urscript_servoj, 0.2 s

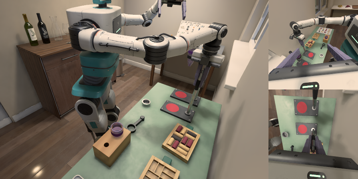R joints 89 18 -78 56 -98 99 -21, 600 -152 1007, 0 0 -100, 85 -53 0, 17. L joints 80 45 -34 97 -60 91 -22, 436 110 1284, 4 -83 -55, -100 -8 4, 128. Torso joints 399. Base. Camera 329 -816 1390, -7 82 -57, 99 12 5
servoj([1.5508, 0.3074, -1.3583, 0.9743, -1.7061, 1.7307, -0.3605]) # right
rq_move(220) # right
servoj([1.3954, 0.7845, -0.5854, 1.6918, -1.0544, 1.5817, -0.3798]) # left
rq_move(0) # left
set_torso([0.399])
set_base([0.000, 0.000, 0.0000])

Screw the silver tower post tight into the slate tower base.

servoj([1.5409, 0.3271, -1.3415, 1.0031, -1.7125, 1.7331, 0.1007]) # right
rq_move(239) # right
servoj([1.3969, 0.7846, -0.5853, 1.6960, -1.0545, 1.5805, -0.3757]) # left
